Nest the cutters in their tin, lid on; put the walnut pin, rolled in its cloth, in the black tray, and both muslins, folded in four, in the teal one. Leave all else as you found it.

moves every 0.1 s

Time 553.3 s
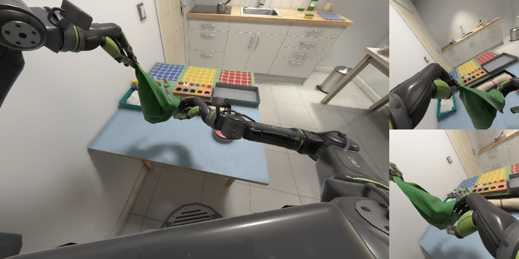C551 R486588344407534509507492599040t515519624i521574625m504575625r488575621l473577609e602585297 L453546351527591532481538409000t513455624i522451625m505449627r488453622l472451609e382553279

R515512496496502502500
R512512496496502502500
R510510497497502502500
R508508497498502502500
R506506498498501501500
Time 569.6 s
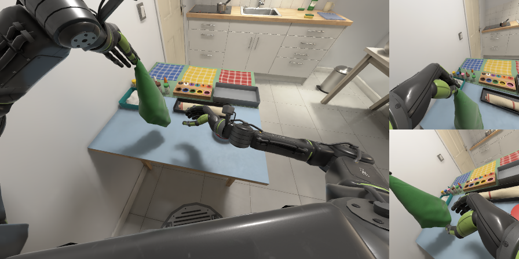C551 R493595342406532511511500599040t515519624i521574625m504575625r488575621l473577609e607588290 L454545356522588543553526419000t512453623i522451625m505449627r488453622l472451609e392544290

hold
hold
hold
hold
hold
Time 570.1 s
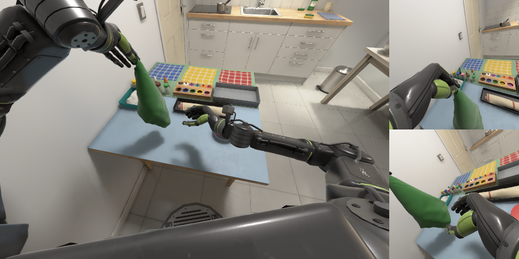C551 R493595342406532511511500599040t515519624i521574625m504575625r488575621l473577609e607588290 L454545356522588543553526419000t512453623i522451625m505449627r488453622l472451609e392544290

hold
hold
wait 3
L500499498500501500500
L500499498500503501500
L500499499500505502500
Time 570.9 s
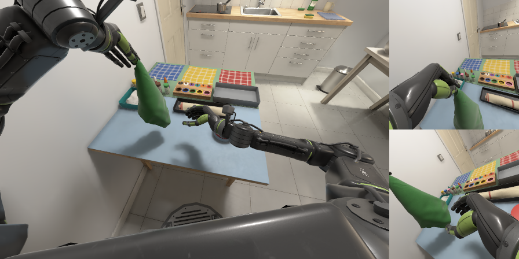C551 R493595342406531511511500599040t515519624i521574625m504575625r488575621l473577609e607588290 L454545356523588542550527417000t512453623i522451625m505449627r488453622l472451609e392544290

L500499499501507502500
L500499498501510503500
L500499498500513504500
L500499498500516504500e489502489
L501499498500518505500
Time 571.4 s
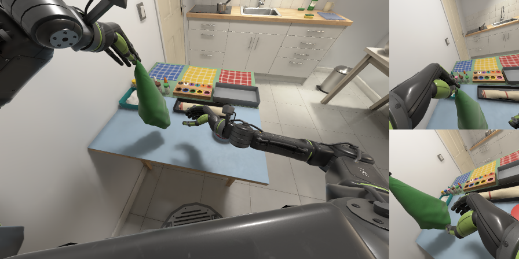C551 R493595342406531511511500599040t515519624i521574625m504575625r488575621l473577609e607588290 L454546356526589538530530409000t512452623i522451625m505448627r488453622l472451609e388546286

L501498498501518505500
L501498498501518505500
L501499498500519505500
L501499498500519505500
L501499497501519506500
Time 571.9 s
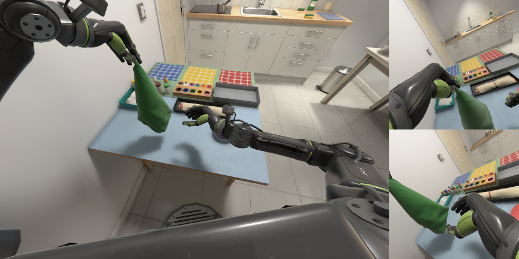C551 R493595342406532511511500599040t515519624i521574625m504575625r488575621l473577609e607588290 L455546355528592528491531406000t512452623i522451625m505447628r488453622l472451609e384548282

L501498497501519506500
L501498498501519505500
L502499498500518505500
L502499498500518506500
L502498498501519506500
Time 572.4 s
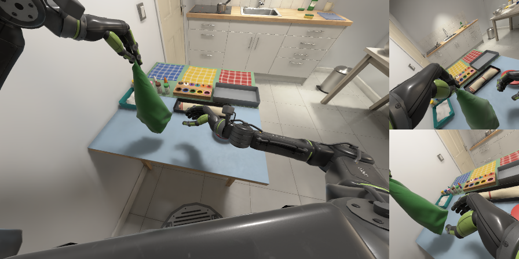C551 R493595342406532511512500599040t515519624i521574625m504575625r488575621l473577609e607588290 L456546354526595519456529415000t512452623i522452625m505446628r488453622l472451609e384549282

L501499498501519505500
L501499497501519505500
L502499497504518505500
L502499496507517505500e503502503
L502499495508517504500e501503502
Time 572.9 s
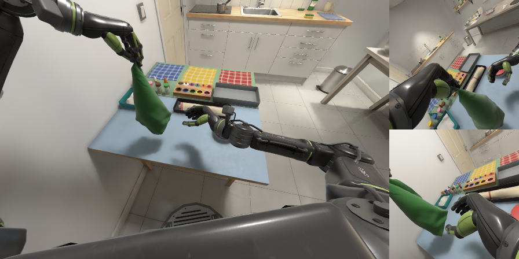C551 R493595342406532511511500599040t515519624i521574625m504575625r488575621l473577609e607588290 L456546353523596517428529437000t511452623i522452625m505446628r488453622l472451609e387550285

L502498495509517504500e500503501
L502499496510517504500
L502499496510517503500
L502500496509517503500
L501499495509516504500
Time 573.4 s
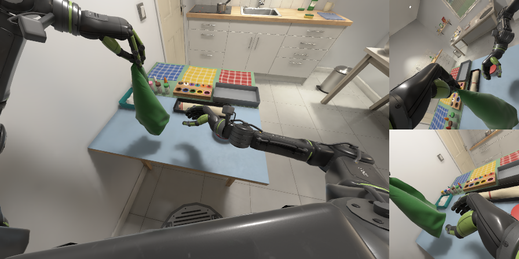C551 R493595342406532511511500599040t515519624i521574625m504575625r488575621l473577609e607588290 L457546351524593527410532469000t510451622i522453625m505445628r488453622l472451609e388552286

L501499495509516504500m501519490
L502499495509517503500
L502499495509517503500
L501499496510516504500
L501499496510516504500
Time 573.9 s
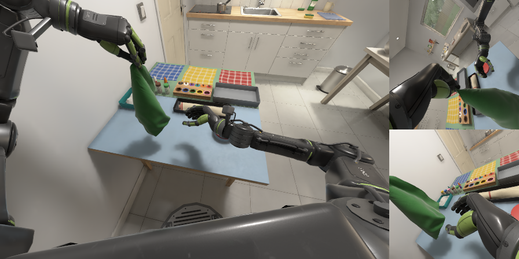C551 R493595342406532511512500599040t515519624i521574625m504575625r488575621l473577609e607588290 L458545350527590536404527503000t509451622i521453624m502446628r488453622l472451609e390554288

L502500496509517503500
L501500496509517503500
L501500496510516502500
L500500496511515499500
L500499496511514496500
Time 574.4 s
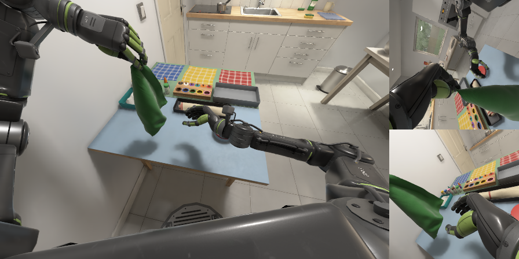C551 R493595342406532511512500599040t515519624i521574625m504575625r488575621l473577609e607588290 L459546349535584542408521534000t509451622i521454624m502446628r488453622l472451609e393556291

L499500496511514495500t511468481e500508499
L499500496511514494500
L499500497512514494500
L500501497512515494500
L500501497511515494500
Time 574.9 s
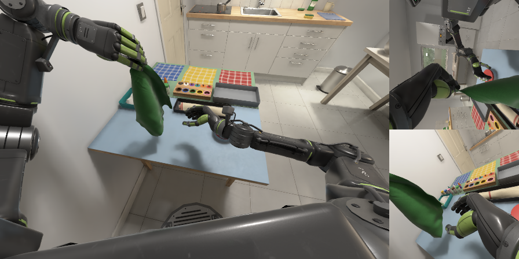C551 R493595342406532511511500599040t515519624i521574625m504575625r488575621l473577609e607588290 L459546347555569546424520562000t509451622i521454624m502446628r488453622l472451609e394562291

L500500498511514494500
L500500498512514494500
L500500497512514494500
L500501497511514494500
L500501498511514494500
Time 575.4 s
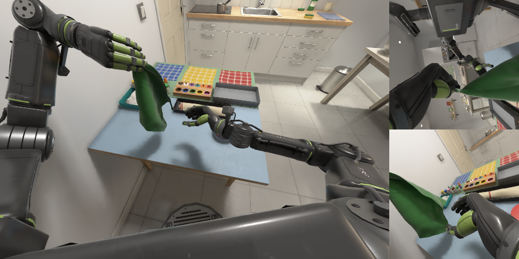C551 R493595342406532511512500599040t515519624i521574625m504575625r488575621l473577609e607588290 L460546346576550541448511584000t509451622i521454624m502446628r488453622l472451609e398566293

L500500498511513495500
L500500498509511496500
L500500498507509497500
L500499499506507497500
L500499499504505498500
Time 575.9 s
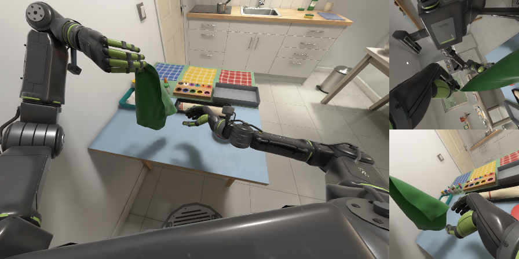C551 R493595342406532511511500599040t515519624i521574625m504575625r488575621l473577609e607588289 L460546346586538533464501593000t509451622i521454624m502446628r488453622l472451609e403567295

L500499499503503499500
hold
L500499498
hold
hold
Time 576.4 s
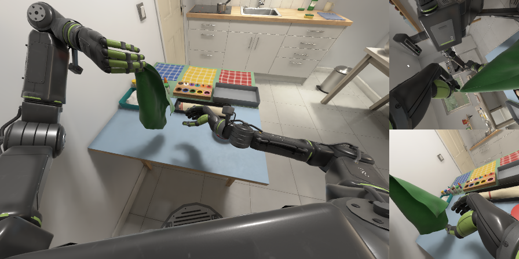C551 R493595342406532511511500599040t515519624i521574625m504575625r488575621l473577609e607588289 L460546346587537532466499594000t509451622i521454624m502446628r488453622l472451609e403567296

hold
hold
hold
hold
hold
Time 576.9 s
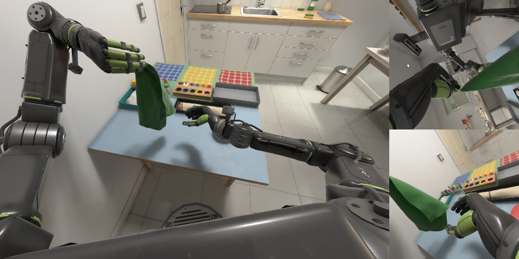C551 R493595342406532511512500599040t515519624i521574625m504575625r488575621l473577609e607588289 L460546346587538532465500594000t509451622i521454624m502446628r488453622l472451609e403567296

hold
hold
hold
hold
hold
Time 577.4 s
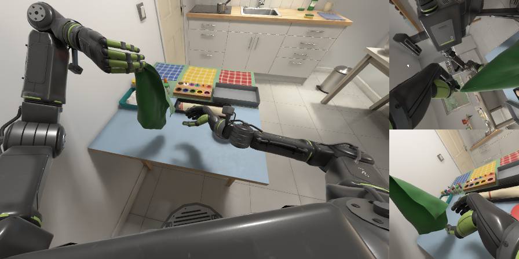C551 R493595342406532511511500599040t515519624i521574625m504575625r488575621l473577609e607588289 L460546346587538532465500594000t509451622i521454624m502446628r488453622l472451609e403567296

hold
hold
hold
hold
hold
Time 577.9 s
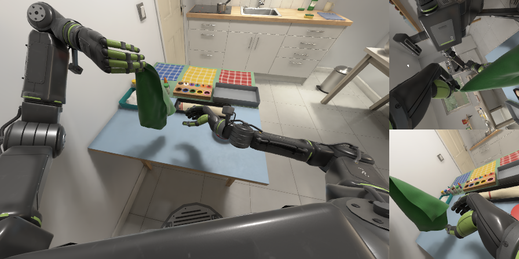C551 R493595342406532511511500599040t515519624i521574625m504575625r488575621l473577609e607588289 L460546346587538532465500594000t509451622i521454624m502446628r488453622l472451609e403567296

hold
hold
hold
hold
hold
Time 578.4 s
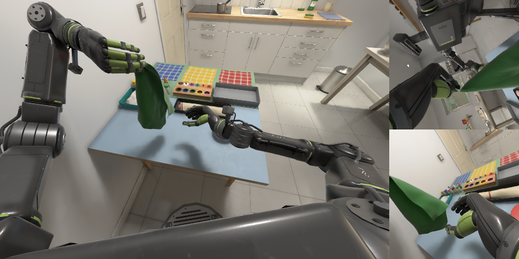C551 R493595342406532511511500599040t515519624i521574625m504575625r488575621l473577609e607588289 L460546346587538532465500594000t509451622i521454624m502446628r488453622l472451609e403567296

hold
hold
hold
hold
hold
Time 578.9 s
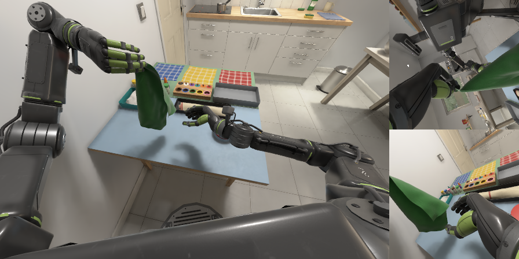C551 R493595342406532511511500599040t515519624i521574625m504575625r488575621l473577609e607588289 L460546346587538532465500594000t509451622i521454624m502446628r488453622l472451609e403567296

hold
hold
hold
hold
hold
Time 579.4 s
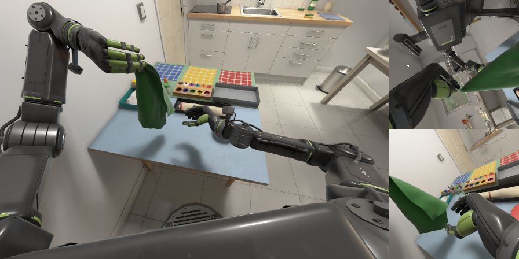C551 R493595342406532511511500599040t515519624i521574625m504575625r488575621l473577609e607588289 L460546346587538532465500594000t509451622i521454624m502446628r488453622l472451609e403567296

hold
hold
hold
hold
hold
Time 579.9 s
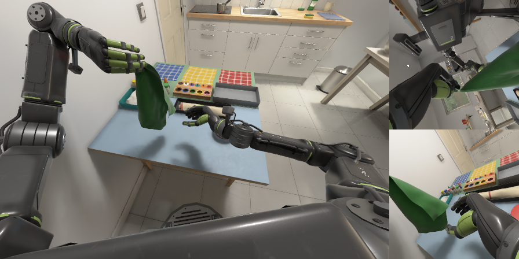C551 R493595342406532511511500599040t515519624i521574625m504575625r488575621l473577609e607588289 L460546346587538532465500594000t509451622i521454624m502446628r488453622l472451609e403567296

hold
hold
hold
hold
hold
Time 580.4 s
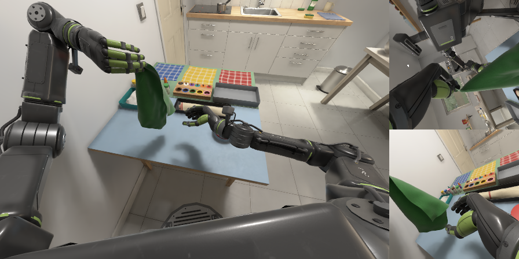C551 R493595342406532511511500599040t515519624i521574625m504575625r488575621l473577609e607588289 L460546346587538532465500594000t509451622i521454624m502446628r488453622l472451609e403567296

hold
hold
hold
hold
hold
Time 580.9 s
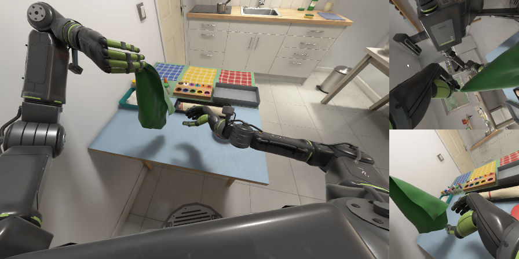C551 R493595342406532511511500599040t515519624i521574625m504575625r488575621l473577609e607588289 L460546346587538532465500594000t509451622i521454624m502446628r488453622l472451609e403567296

hold
hold
hold
hold
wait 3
R499498499t500505500i500495500m500496500r500495500l500495500 L500499499500499500500
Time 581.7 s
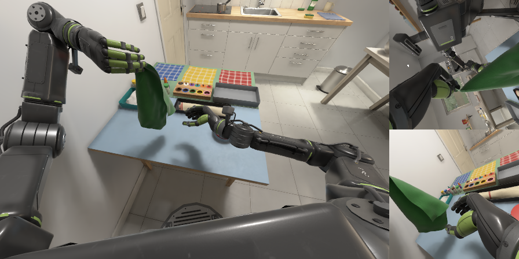C551 R493595342406532511512500599040t515519624i521574625m504575625r488575621l473577609e607588289 L460546346587538532465500594000t509451622i521454624m502446628r488453622l472451609e403567296

R499498499500501500500 L501499499500498500500e496500497
R499497500500502500500t500505500m500496500l500495500 L501499498500496500500
R498496500500503500500t499500500i501500500m500501500r500498500e496500505 L500498498501495500500
R497495501500504499500t500509498i500495499m500498500 L501498498501493500500
R497494501500505499500t500501500i500499500m500497500 L502498499500491499500
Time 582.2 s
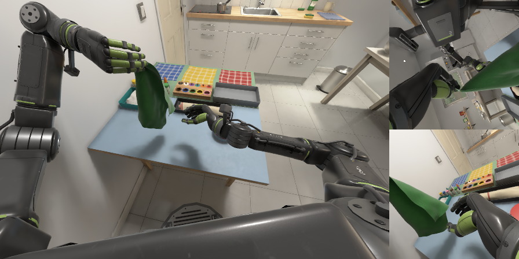C551 R492594343407532515516500599030t515525624i521569625m504572625r488569621l473571609e605588291 L461546346584538540458499591000t509450622i521454624m502446628r488453622l472451609e400568294

R496494501500507499500t501511498i500494499 L502498499500489499500
R495494502500508499500t500497501i500501501 L502498498500488500500
R495493503500507499500 L502498498500487500500
R495493503500507499500 L503498498500487500500
R495493502500507499500 L503498499500488500500
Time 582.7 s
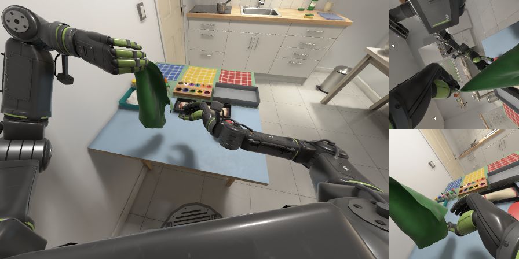C551 R490590346410534529530500595027t515526624i521568626m504568625r488569621l473571609e598592295 L462545347571537559436499577000t509450622i521453624m502446629r488453622l472451609e395572288

R495493502500508500500 L503498499500488500500
R496493503500508500500 L503498499500487500500e489501489
R496493503499507499500 L503498499500487500500
R495492503500507499500 L503498499501487500500
R495493502500508499500 L504498499501487499500
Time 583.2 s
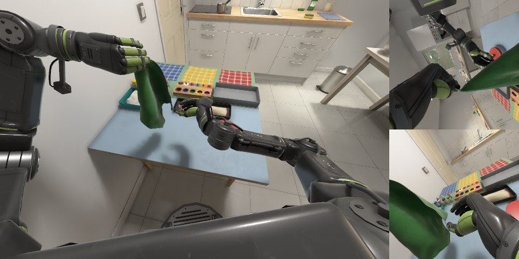C551 R487587348416535541544500590027t515525624i521568626m504568625r488569621l473571609e589596300 L463544348555537575419499559000t509450622i521453624m502446629r488453622l472451609e390573283

R496494502500508499500e481502510 L504498499500487499500
R496493503500507499500 L504498499500487500500
R496493503500507499500 L504498499500488500500
R496493503500508499500 L504497499500488500500
R496494502500507499500 L503498500500488500500
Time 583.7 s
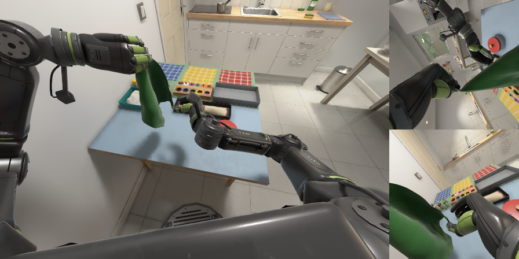C551 R485584350422537551555500583027t515525624i521568626m504568625r488569621l473571609e578597304 L464544348538537585409500540000t509450622i521453625m502446628r488453622l472451609e386572279

R497494501499505499500 L503498500500490500500
R498495501499504500500 L503498499500492500500
R498496501500504500500 L503499499500494500500
R499497501 L502499499500496500500
R499498500500502500500 L502498499500497500500
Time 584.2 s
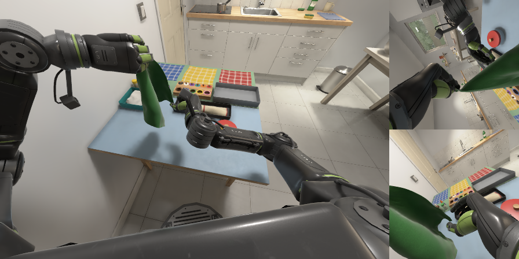C551 R484582352427538557561500579027t515525624i521568626m504568625r488569621l473571609e571597306 L464543349525537589404500527000t509450622i521453625m502446628r488453622l472451609e385571279

hold
L501499499
hold
hold
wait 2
L502499499
